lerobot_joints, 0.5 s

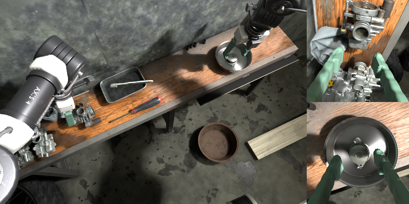R joints 150 43 -108 87 -74 4 -31, 749 -373 66, 14 1 -99, -25 -97 -5, 60. L joints 159 12 -131 68 -78 21 -130, 779 314 106, 1 30 -95, -100 -2 -2, 55. Torso joints 42. Camera 421 103 805, 35 -11 -93, -42 -91 -5
{"right_j1.pos": 149.6, "right_j2.pos": 42.9, "right_j3.pos": -107.9, "right_j4.pos": 86.7, "right_j5.pos": -74.4, "right_j6.pos": 4.3, "right_j7.pos": -31.5, "right_grip.pos": 48, "left_j1.pos": 159.0, "left_j2.pos": 12.4, "left_j3.pos": -130.9, "left_j4.pos": 68.1, "left_j5.pos": -78.4, "left_j6.pos": 21.2, "left_j7.pos": -129.5, "left_grip.pos": 44, "t1.pos": 41.8}

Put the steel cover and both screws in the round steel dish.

{"right_j1.pos": 156.3, "right_j2.pos": 49.3, "right_j3.pos": -104.2, "right_j4.pos": 102.6, "right_j5.pos": -77.8, "right_j6.pos": -3.4, "right_j7.pos": -22.8, "right_grip.pos": 48, "left_j1.pos": 167.9, "left_j2.pos": 31.1, "left_j3.pos": -121.5, "left_j4.pos": 95.4, "left_j5.pos": -72.2, "left_j6.pos": 8.3, "left_j7.pos": -117.2, "left_grip.pos": 44, "t1.pos": 30.8}
